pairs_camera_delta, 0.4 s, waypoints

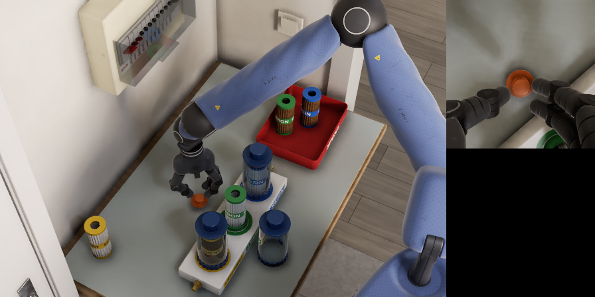R -70 115 1903, 5 62 78, 97 -21 10, 25, tips 0 -24 176, 15 23 178, -15 23 178. Camera 2472, -1 -63 -77

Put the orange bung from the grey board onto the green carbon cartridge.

position x=+0 y=+19 z=+22 grip=+1 thumb thumb_x=+0 thumb_y=+0 thumb_z=+0 index index_x=+0 index_y=+0 index_z=+0 middle middle_x=+0 middle_y=+0 middle_z=+0
